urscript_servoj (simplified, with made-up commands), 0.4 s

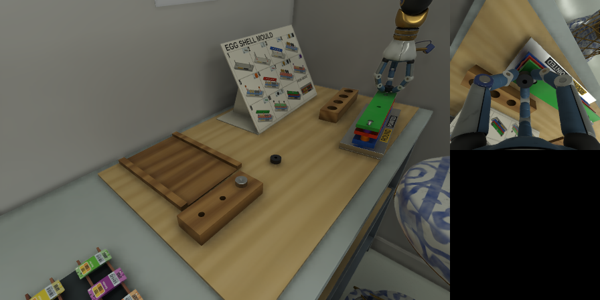R joints 44 40 -11 87 8 54 -164, 388 -412 110, 0 -1 -100, -29 96 -1, 25, tips 0 -21 146, 17 10 147, -18 10 146. Torso joints 551. Base. Camera 203 545 425, 60 -58 -55, -72 -69 -5
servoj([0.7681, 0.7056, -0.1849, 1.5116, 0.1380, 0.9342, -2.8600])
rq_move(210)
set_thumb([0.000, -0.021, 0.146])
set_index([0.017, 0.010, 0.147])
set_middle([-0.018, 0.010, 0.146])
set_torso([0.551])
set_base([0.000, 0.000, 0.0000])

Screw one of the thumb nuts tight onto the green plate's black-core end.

servoj([0.6914, 0.7214, -0.3026, 1.5113, 0.2450, 0.9438, -2.3501])
rq_move(238)
set_thumb([0.000, -0.014, 0.143])
set_index([0.009, 0.005, 0.143])
set_middle([-0.010, 0.005, 0.142])
set_base([0.000, 0.000, 0.0002])
